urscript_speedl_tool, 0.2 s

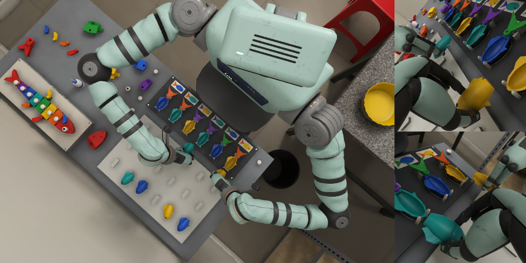R -37 968 7, 9 97 23, 84 5 -54, 15, tips 13 20 104, 13 57 105, 5 38 53. L 79 970 -89, 0 100 0, 75 0 -66, 15, tips 13 -19 104, 13 -57 105, 5 -38 52. Base. Camera 1838, 0 100 9, 100 0 0

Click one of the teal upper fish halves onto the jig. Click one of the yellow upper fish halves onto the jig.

speedl(in_tool([0.040, 0.042, 0.009, -0.27, 0.04, 0.45]), a=5) # right
rq_move(255) # right
set_thumb([0.000, 0.000, 0.000]) # right
set_index([0.000, 0.000, 0.000]) # right
set_middle([0.000, 0.000, 0.000]) # right
speedl(in_tool([0.032, 0.017, 0.001, 0.00, 0.00, 0.00]), a=5) # left
rq_move(255) # left
set_thumb([0.000, 0.000, 0.000]) # left
set_index([0.000, 0.000, 0.000]) # left
set_middle([0.000, 0.000, 0.000]) # left
set_base([0.000, 0.000, 0.00])
